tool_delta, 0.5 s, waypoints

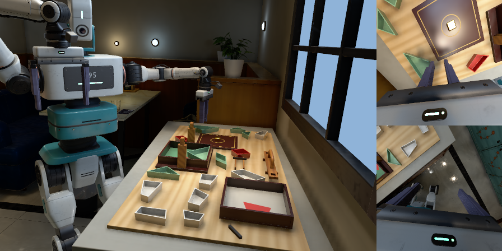R -373 196 885, 0 100 0, -78 0 -62, 128. L 97 413 1566, 0 100 -1, -45 -1 -89, 32. Base. Camera 519, 1 27 96, 100 -4 0

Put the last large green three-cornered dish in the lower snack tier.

R500500500500500500500 L469424542501500468500 B500500500
